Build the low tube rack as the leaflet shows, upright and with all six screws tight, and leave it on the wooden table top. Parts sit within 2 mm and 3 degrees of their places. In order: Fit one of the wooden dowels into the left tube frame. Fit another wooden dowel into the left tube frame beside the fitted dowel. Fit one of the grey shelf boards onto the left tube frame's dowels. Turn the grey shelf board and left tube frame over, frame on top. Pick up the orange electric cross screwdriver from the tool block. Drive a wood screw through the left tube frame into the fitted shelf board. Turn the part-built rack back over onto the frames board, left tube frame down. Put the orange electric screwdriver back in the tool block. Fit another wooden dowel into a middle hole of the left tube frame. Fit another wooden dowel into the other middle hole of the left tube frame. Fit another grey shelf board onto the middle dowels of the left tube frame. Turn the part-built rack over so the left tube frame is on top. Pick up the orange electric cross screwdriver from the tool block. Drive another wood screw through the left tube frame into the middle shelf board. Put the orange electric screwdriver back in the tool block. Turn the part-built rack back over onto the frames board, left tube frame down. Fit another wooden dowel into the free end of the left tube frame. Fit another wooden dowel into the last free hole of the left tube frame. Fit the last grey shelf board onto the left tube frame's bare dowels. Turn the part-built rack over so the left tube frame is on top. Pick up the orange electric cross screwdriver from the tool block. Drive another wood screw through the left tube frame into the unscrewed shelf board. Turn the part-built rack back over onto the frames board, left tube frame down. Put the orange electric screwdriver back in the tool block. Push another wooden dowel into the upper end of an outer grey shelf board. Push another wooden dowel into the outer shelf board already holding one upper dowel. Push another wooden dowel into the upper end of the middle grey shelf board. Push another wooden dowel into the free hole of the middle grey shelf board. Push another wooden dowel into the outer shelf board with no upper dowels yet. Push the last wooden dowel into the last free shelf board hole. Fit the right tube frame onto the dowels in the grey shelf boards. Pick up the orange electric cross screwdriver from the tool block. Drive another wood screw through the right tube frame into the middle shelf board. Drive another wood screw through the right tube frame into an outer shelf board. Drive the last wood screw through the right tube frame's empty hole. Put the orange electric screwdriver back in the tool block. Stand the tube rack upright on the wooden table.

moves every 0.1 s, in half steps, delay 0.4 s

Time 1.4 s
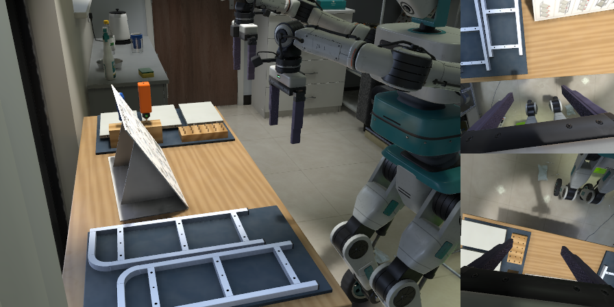C525 R510598628500600500534500406128e566550674 L537613529500600500466500594128e595556482

hold
B505500504
B519500513
B534501523
R493504495 B542501528
B539501527
B527500519
R505498505 B512500508
R505498505 B509500501
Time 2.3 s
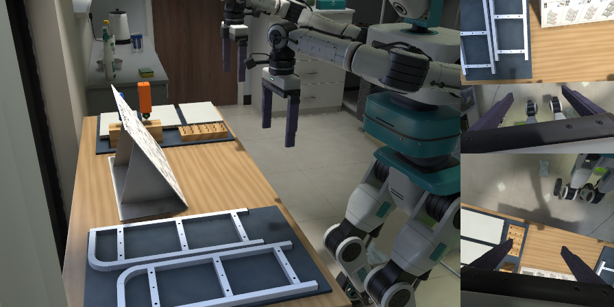C525 R498598617500600500538500408128e555550668 L530613519500600500462500592128e591556477

B518500499
B533500499
B545500499
B554500500
B559500500
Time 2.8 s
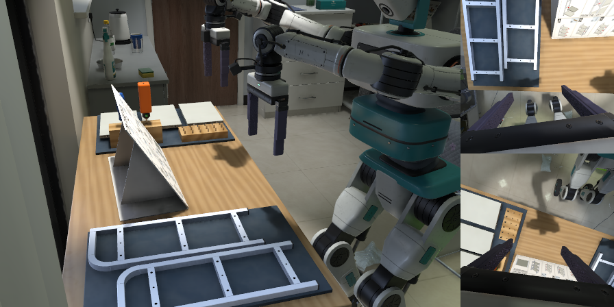C525 R486598605500600500543500410128e537550657 L522613509500600500457500590128e584556468

B561500500
B559500500
B553500500
B545500499
B534500499
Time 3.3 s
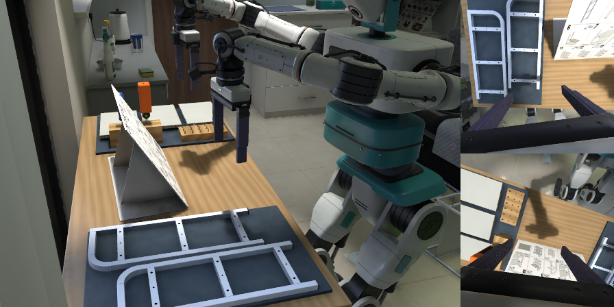C525 R460598594500600500542500409128e515550647 L496613497500600500457500590128e561556458

B521500500
B508500500
hold
hold
hold
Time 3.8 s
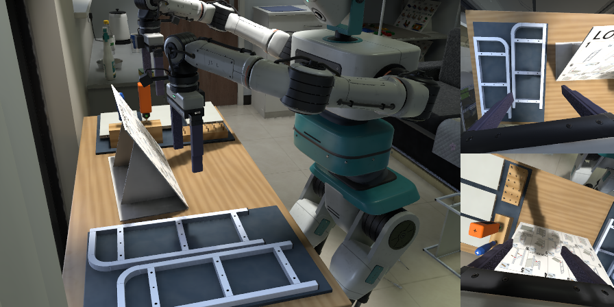C525 R437599583500600500542500409128e490550635 L473614487500600500458500591128e536556446

hold
hold
hold
R500504500 L500504500
R500518500e500518500 L500518500e500518500
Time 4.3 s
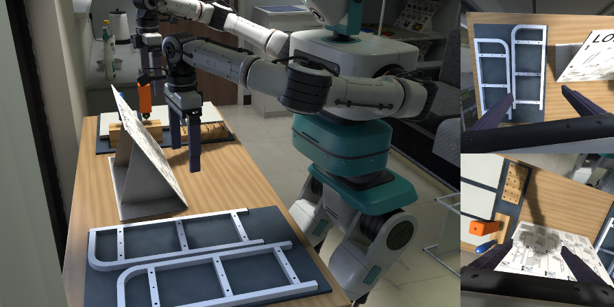C525 R437598583500600500542500409128e488550634 L473613487500600500458500591128e535556446

R500534500e500536500 L500534500e500534500
R500540500e500542500 L500540500e500540500
R500532500e500534500 L500532500e500534500
R500520500e500520500 L500518500e500520500
R500506500
hold
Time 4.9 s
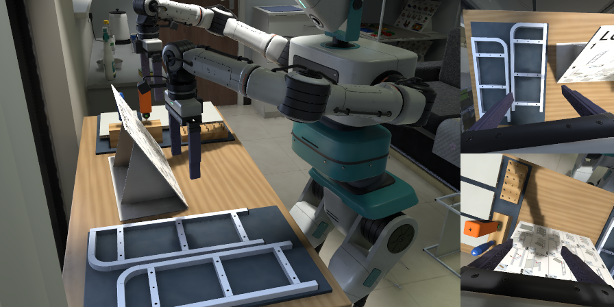C525 R437604583500600500542500409128e488554635 L473619487500600500458500591128e535560445

hold
hold
R506514499494506499460
R515530497488516500460
R527550497478528500460
R539566497470538498460
